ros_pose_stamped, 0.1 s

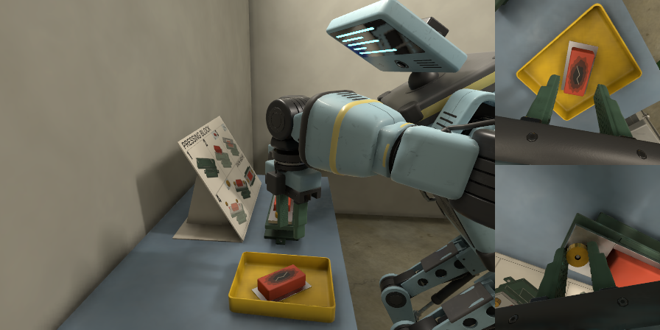R 487 62 891, 0 -1 -100, -67 74 0, 25. L 440 378 936, 1 0 -100, -67 75 0, 42. Base. Camera 388 916 1229, 23 -93 -30, -97 -23 -3
right_pose: {position: {x: 0.4875, y: 0.0617, z: 0.8910}, orientation: {x: 0.358, y: -0.934, z: 0.003, w: 0.003}}
right_gripper: {position: 0.0245}
left_pose: {position: {x: 0.4398, y: 0.3777, z: 0.9356}, orientation: {x: -0.356, y: 0.934, z: -0.001, w: 0.003}}
left_gripper: {position: 0.0424}
base: {forward: 0.0000, left: 0.0000, turn_left: 0.000}

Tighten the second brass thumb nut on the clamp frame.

right_pose: {position: {x: 0.4889, y: 0.0605, z: 0.8910}, orientation: {x: 0.126, y: -0.992, z: 0.005, w: 0.000}}
right_gripper: {position: 0.0189}
left_pose: {position: {x: 0.4404, y: 0.3774, z: 0.9356}, orientation: {x: -0.356, y: 0.934, z: -0.001, w: 0.003}}
base: {forward: 0.0001, left: -0.0001, turn_left: 0.000}
